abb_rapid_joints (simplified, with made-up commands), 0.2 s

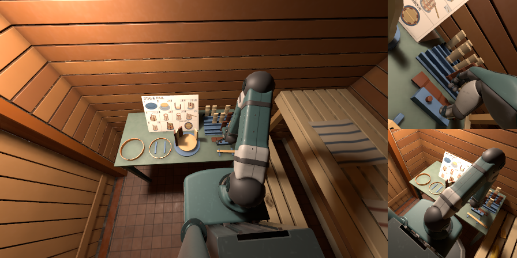R joints 14 57 130 -45 -16, 462 -98 882, -1 -17 -99, 100 -4 0, 47, tips 15 16 124, 23 78 125, 7 79 126. Torso joints 807. Base. Head -4 58. Camera 9 168 1744, 53 -4 -85, -7 -100 0
MoveAbsJ [14.4,56.6,130.3,-45.0,-15.6], v10, fine, tool0;
g_MoveTo 47.5;
Set_thumb [15.0,15.6,124.2];
Set_index [23.5,77.6,125.5];
Set_middle [6.7,78.6,125.6];
Set_torso [806.6];
Set_base [0.0,0.0,0.0];
Set_head [-3.9,57.9];

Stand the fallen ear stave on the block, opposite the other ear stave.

MoveAbsJ [20.5,56.1,130.8,-46.4,-22.8], v300, fine, tool0;
Set_thumb [15.1,15.4,124.2];
Set_index [23.4,77.7,125.5];
Set_middle [6.8,78.4,125.6];
Set_base [-0.1,0.0,0.0];
